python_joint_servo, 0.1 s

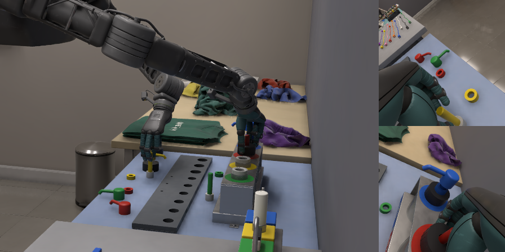R joints 70 9 -97 57 96 -38 -29, 597 75 130, 0 0 -100, 35 94 0, 42, tips 14 17 124, 24 73 125, 6 74 125, -10 42 56. L joints 22 51 -63 115 71 -53 -52, 308 105 70, 0 0 -100, 13 99 0, 25, tips 15 -27 124, 24 -67 126, 6 -67 125, -10 -40 66. Torso joints 462. Base. Camera 712 -1510 559, -17 96 -23, 98 19 4
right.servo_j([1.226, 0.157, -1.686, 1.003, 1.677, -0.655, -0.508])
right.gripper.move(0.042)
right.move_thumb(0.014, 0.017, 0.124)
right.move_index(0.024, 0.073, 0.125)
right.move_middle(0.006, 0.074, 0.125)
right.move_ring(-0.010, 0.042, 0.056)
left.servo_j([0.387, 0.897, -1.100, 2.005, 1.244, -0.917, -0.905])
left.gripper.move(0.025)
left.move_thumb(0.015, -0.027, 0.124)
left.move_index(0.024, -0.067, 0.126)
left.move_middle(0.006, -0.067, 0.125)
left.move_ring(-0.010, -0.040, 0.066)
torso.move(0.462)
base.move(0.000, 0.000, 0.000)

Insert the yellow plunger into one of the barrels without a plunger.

right.servo_j([1.251, 0.191, -1.754, 1.126, 1.352, -0.580, 0.044])
right.gripper.move(0.027)
right.move_thumb(0.020, 0.061, 0.108)
right.move_index(0.021, 0.050, 0.118)
right.move_middle(0.005, 0.051, 0.117)
left.servo_j([0.387, 0.896, -1.101, 2.004, 1.242, -0.916, -0.905])
left.move_thumb(0.015, -0.027, 0.125)
left.move_middle(0.006, -0.067, 0.126)
